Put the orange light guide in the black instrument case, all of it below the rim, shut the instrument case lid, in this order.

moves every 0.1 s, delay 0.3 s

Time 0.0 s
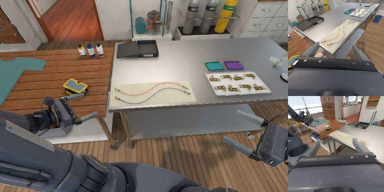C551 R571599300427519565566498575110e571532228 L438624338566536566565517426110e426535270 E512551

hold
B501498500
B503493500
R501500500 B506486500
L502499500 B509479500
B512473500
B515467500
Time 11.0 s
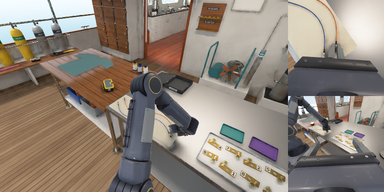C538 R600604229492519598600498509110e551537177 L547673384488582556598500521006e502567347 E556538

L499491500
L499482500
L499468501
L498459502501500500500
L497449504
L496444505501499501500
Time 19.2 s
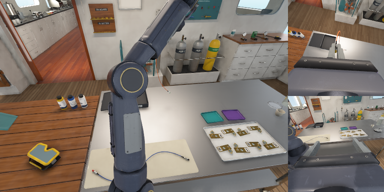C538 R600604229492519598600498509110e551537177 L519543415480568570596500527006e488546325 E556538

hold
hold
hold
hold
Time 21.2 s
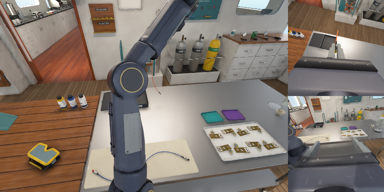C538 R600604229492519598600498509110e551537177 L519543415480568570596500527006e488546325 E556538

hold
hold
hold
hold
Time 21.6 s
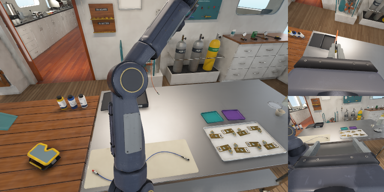C538 R600604229492519598600498509110e551537177 L519543415480568570596500527006e488546325 E556538

hold
hold
hold
hold
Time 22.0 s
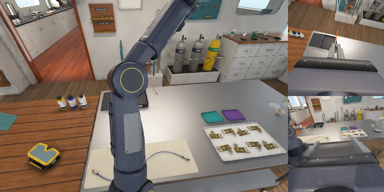C538 R600604229492519598600498509110e551537177 L519543415480568570596500527006e488546325 E556538

hold
hold
hold
hold
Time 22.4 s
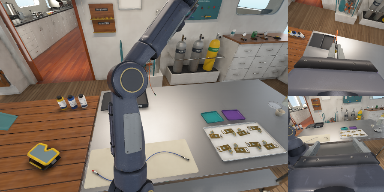C538 R600604229492519598600498509110e551537177 L519543415480568570596500527006e488546325 E556538

hold
hold
hold
hold
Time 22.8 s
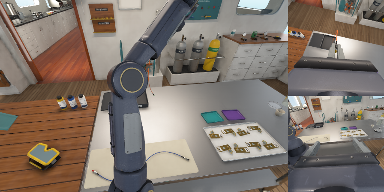C538 R600604229492519598600498509110e551537177 L519543415480568570596500527006e488546325 E556538

hold
hold
hold
hold
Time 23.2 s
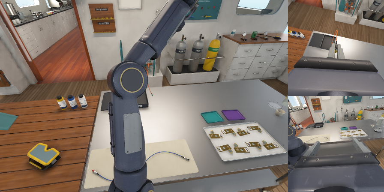C538 R600604229492519598600498509110e551537177 L519543415480568570596500527006e488546325 E556538

hold
hold
hold
hold
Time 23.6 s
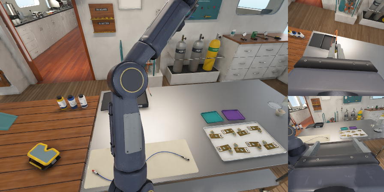C538 R600604229492519598600498509110e551537177 L519543415480568570596500527006e488546325 E556538

hold
hold
hold
hold
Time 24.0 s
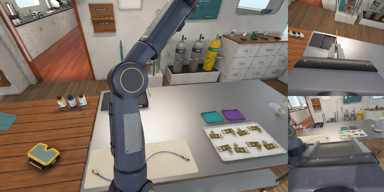C538 R600604229492519598600498509110e551537177 L519543415480568570596500527006e488546325 E556538

hold
hold
hold
hold
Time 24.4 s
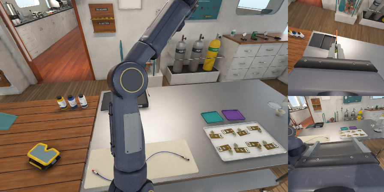C538 R600604229492519598600498509110e551537177 L519543415480568570596500528006e488546325 E556538

hold
hold
hold
hold
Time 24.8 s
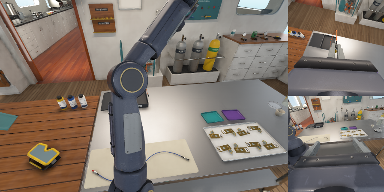C538 R600604229492519598600498509110e551537177 L519543415480568570596500527006e488546325 E556538

hold
hold
hold
hold
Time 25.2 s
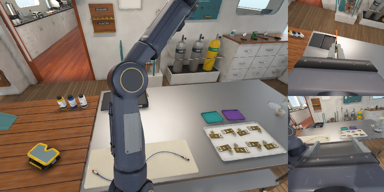C538 R600604229492519598600498509110e551537177 L519543415480568570596500528006e488546325 E556538

hold
hold
hold
hold
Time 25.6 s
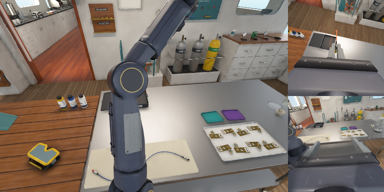C538 R600604229492519598600498509110e551537177 L519543415480568570596500528006e488546325 E556538

hold
hold
hold
hold
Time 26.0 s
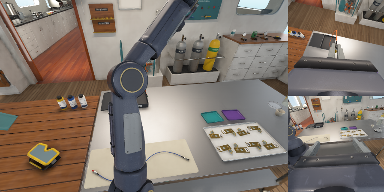C538 R600604229492519598600498509110e551537177 L519543415480568570596500528006e488546325 E556538

hold
hold
hold
hold
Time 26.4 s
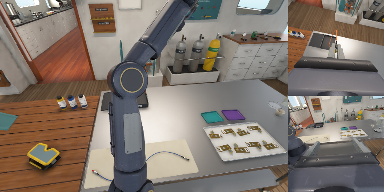C538 R600604229492519598600498509110e551537177 L519543415480568570596500527006e488546325 E556538

hold
hold
hold
hold
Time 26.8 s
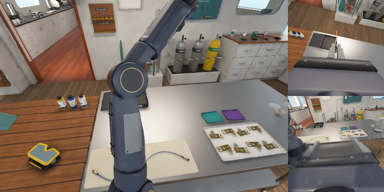C538 R600604229492519598600498509110e551537177 L519543415480568570596500528006e488546325 E556538

hold
hold
hold
hold
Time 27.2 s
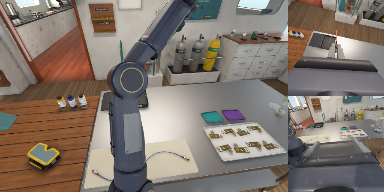C538 R600604229492519598600498509110e551537177 L519543415480568570596500527006e488546325 E556538

hold
hold
hold
hold
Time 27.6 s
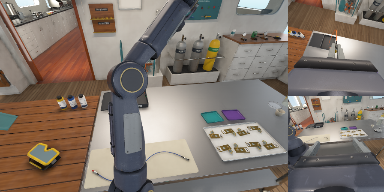C538 R600604229492519598600498509110e551537177 L519543415480568570596500527006e488546325 E556538

hold
hold
hold
hold
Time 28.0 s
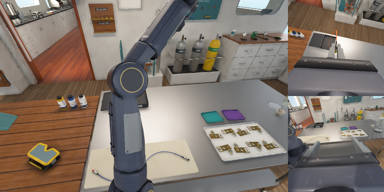C538 R600604229492519598600498509110e551537177 L519543415480568570596500528006e488546325 E556538

hold
L497499498
L496499497
L495499496
L495499496
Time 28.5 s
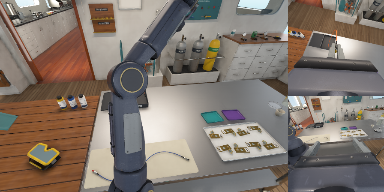C538 R600604229492519598600498509110e551537177 L519543415480568570596500527006e488546325 E556538

L495499496500499500500
L495499496
L495499496
L494499496
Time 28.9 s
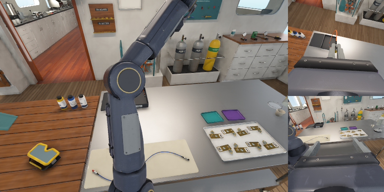C538 R600604229492519598600498509110e551537177 L517543414480568570596500528006e487545323 E556538

L493500496
L492503496
L492513498
L490524500500499500500
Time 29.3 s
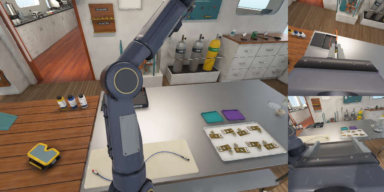C538 R600604229492519598600498509110e551537177 L515543413479568570596500528006e485545322 E556538

L488535501
L486541502
L484541504499499498500
L481541506498498498500
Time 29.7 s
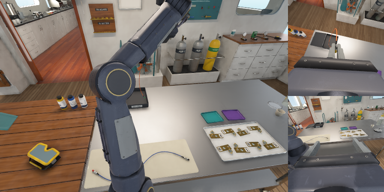C538 R600604229492519598600498509110e551537177 L512551413479568570596500529006e480543317 E556538

L477539508497497497500
L475536510496496496500
L473534512495496495500
L473535512495495495500
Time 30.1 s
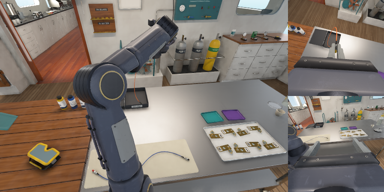C538 R600604229492519598600498509110e551537177 L505569415479570568595499531006e476541311 E556538

L472535512495495496500
L472535512495495496500
L472535512495495495500
L473535512495495495500
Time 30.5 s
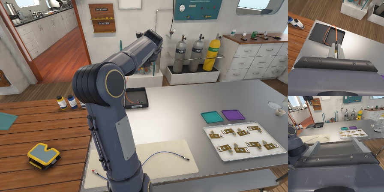C538 R600604229492519598600498509110e551537177 L494584420479576562592495538006e475541312 E556538

L475535512496496496500
L478536512496498496500
L484538512495501497500
L490539512495504498500
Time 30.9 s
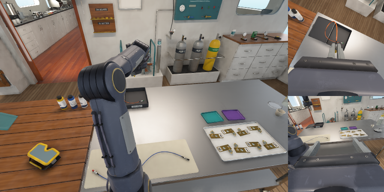C538 R600604229492519598600498509110e551537177 L482599426480582554589492545006e475544318 E556538

L501538512495509498500
L510537510496514499500
L518533508496517500500
L522530506497518501500
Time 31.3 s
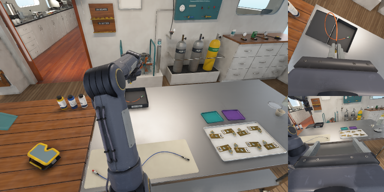C538 R600604228492519598600498509110e551537177 L477616431485586549590492542006e474549326 E556538

L523527506497518501500
L525528506497519501500e491519518
L524528506497519501500e488522519
L522527505498518501500
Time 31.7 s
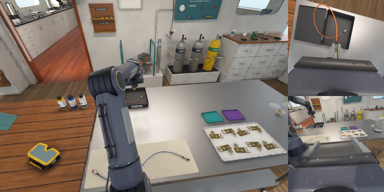C538 R600604229492519598600498509110e551537177 L484630435496589546598494520006e472555334 E556538

L523527505498519501500
L524528505497519501500
L524527505497518501500
L523528504497519501500
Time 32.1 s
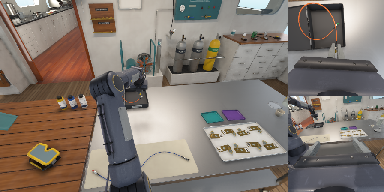C538 R600604228492519598600498509110e551537177 L495643438507591541600496492006e469564342 E556538

L513525500498518502500e494526514
L500520495499516503500e489519507
L485511488500513505500e485505498
L475505483500511506500e484494491
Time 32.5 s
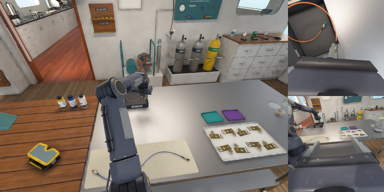C538 R600604228492519598600498509110e551537177 L504655440515593534594497465006e469575350 E556538

L470501482501510506500e484489487
L469503482501509506500
L468503482501509506500
L469502482501509506500
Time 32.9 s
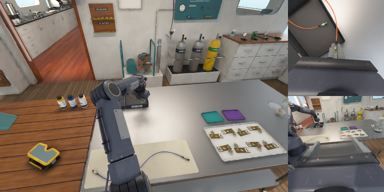C538 R600604229492519598600498509110e551537177 L497659436514594531586504448006e463578350 E556538

L469502482501509506500
L471502486501510506500
L479502497501514505500
L489501510502517503500
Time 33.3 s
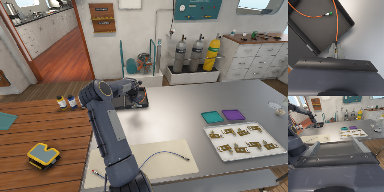C538 R600604229492519598600498509110e551537177 L484661429510595531577512437006e457573344 E556538

L494501518503518502500
L497500520504518501500
L498499520503518501500
L497500520503519501500
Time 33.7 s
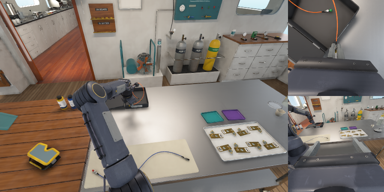C538 R600604229492519598600498509110e551537177 L477662429511595531561518423006e452574342 E556538

L498501518503519501500
L498503515501518500500
L498507507498518500500
L498511501496518499500
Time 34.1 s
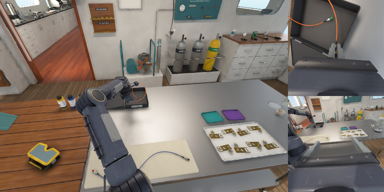C538 R600604228492519598600498509110e551537177 L475662438518593531537523410006e449584346 E556538

L498511498496516499500
L499510497496514499500
L499507497497511499500
L499504497498508500500
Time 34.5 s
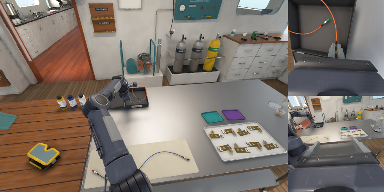C538 R600604228492519598600498509110e551537177 L474666441526594522513519403006e450595351 E556538

L500501498499504500500
hold
hold
hold
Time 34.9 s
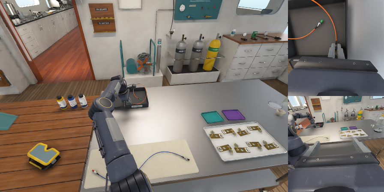C538 R600604228492519598600498509110e551537177 L474669440529595514498515401006e453603355 E556538

hold
hold
L500498500
hold
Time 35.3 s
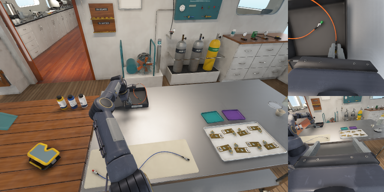C538 R600604228492519598600498509110e551537177 L474669441529595514498515401006e453603355 E556538

hold
hold
L501492499500498500500
L502485500500495500500
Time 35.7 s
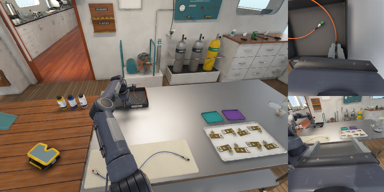C538 R600604228492519598600498509110e551537177 L474669441529595514498515401006e454603355 E556538

L504478501500492499500
L507477501500490498500
L513479503500487496500
L519483505500485493500
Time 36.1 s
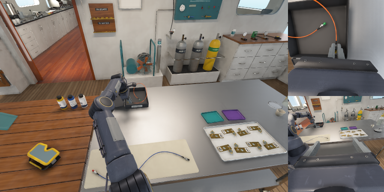C538 R600604228492519598600498509110e551537177 L475665441529595515503515401006e454601355 E556538

L522485506500484491500
L522486506500483491500
L521486505500483492500e497493496
L522486505500482491500
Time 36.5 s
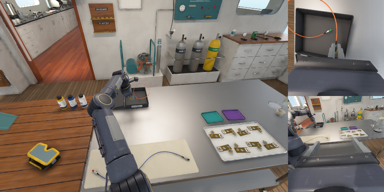C538 R600604228492519598600498509110e551537177 L481657443532592521524513404006e454596354 E556538

L521486505500483491500
L521486506500483491500
L520486506501483492500
L520486505500482492500e499494497
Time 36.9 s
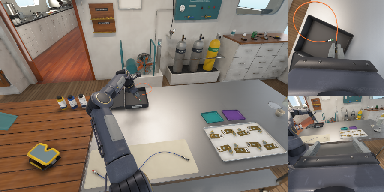C538 R600604229492519598600498509110e551537177 L490652446538588529549508413006e453594352 E556538

L520486505500483492500
L520486506500483491500
L520486506500483491500
L520486505500483491500
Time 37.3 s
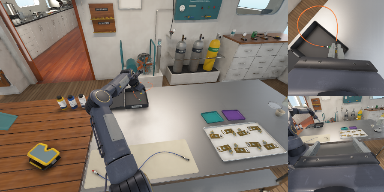C538 R600604229492519598600498509110e551537177 L499647449539583539570501428006e454590351 E556538

L520486505501483492500
L520486505500483492500
L519486505500484493500
L516489504500487494500
